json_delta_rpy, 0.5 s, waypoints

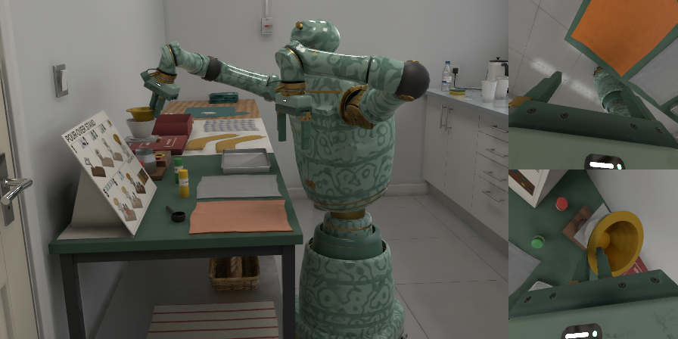R 631 -248 234, 26 -32 -91, 55 -72 42, 14. L 419 332 214, 0 0 -100, 0 -100 0, 110. Base. Camera 1085 1500 492, -41 -87 -25, -90 43 -2

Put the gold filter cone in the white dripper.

{"right": {"position": {"x": 1.1, "y": -1.1, "z": -6.1}, "rotation": {"roll": -0.4, "pitch": -0.2, "yaw": 0.0}, "grip": 0.00}, "left": {"position": {"x": -0.3, "y": 0.5, "z": 0.0}}}
